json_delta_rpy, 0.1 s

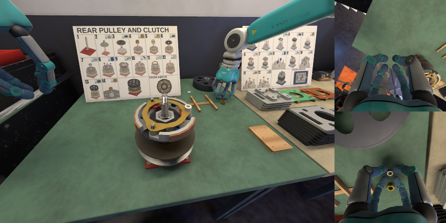R 562 -326 15, 0 -1 -100, -86 -51 0, 24, tips 0 -19 123, 18 0 123, 0 19 123, -18 0 123. L 371 181 188, -1 -1 -100, 99 -13 0, 18, tips 0 15 123, 15 0 123, 0 -16 124, -15 0 123. Base. Head -9 38. Camera 162 -14 272, 78 -13 -62, -16 -99 0

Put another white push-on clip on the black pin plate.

{}
